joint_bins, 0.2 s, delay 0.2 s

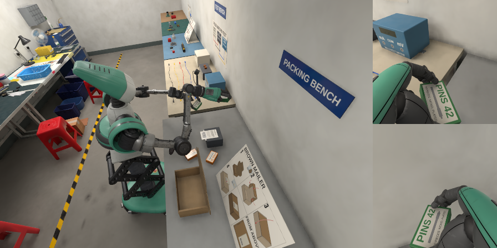R joints 62 13 -19 110 -7 -103 73, 623 -187 361, 64 21 -74, 56 -79 26, 75, tips 15 2 125, 23 89 126, 5 96 126, -10 43 55, -22 42 51. L joints 59 43 -55 117 23 -78 103, 577 93 140, 34 -45 -82, -84 -53 -6, 75, tips 14 -3 125, 23 -89 126, 5 -97 126, -10 -43 56, -22 -42 51. Torso joints 223. Base. Camera 151 -889 961, 22 69 -69, 91 -41 -11

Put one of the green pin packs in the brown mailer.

128 127 127 127 128 128 128 160 128 128 128 128 128 128 128 128 128 128 128 128 128 128 128 128 128 128 127 129 129 128 160 128 128 128 128 128 128 128 128 128 128 128 128 128 128 128 128 110 113 123
